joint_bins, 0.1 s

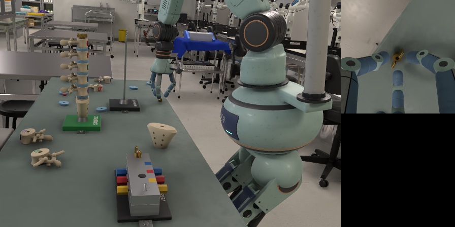R joints 48 31 126 23 19 -77, 228 -292 32, 0 1 -100, 99 13 0, 30, tips 0 -23 147, 20 12 146, -20 11 147. Torso joints 243. Base. Camera 482 1003 378, -22 -93 -31, -98 20 8

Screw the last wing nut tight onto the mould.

128 131 127 131 126 125 55 128 128 128 128 128 128 128 128 128 128 128 128 128
